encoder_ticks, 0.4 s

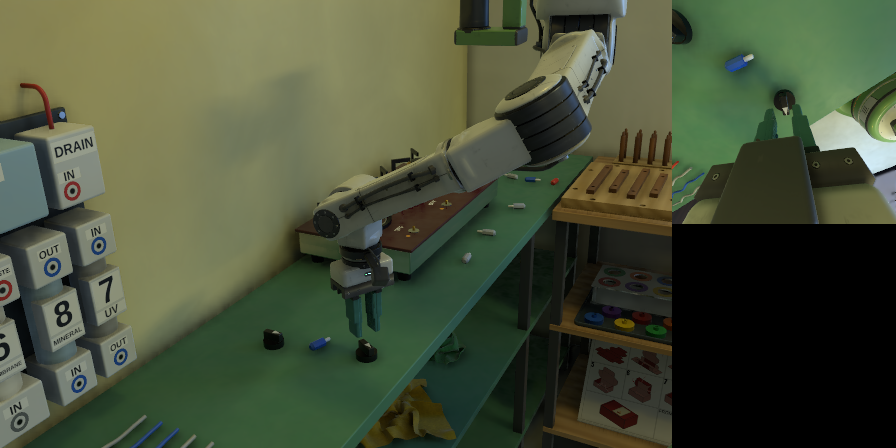R joints -102 86 119 98 -82 -62 31, 575 341 64, 0 -1 -100, -51 -86 1, 25. Torso joints 487. Base. Camera 54 1236 658, 50 -79 -37, -86 -52 -6
887,3029,3399,3167,1119,1340,2404,25,487,0,0,2048

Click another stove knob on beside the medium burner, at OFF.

888,3022,3403,3164,1127,1343,2408,25,487,0,0,2048
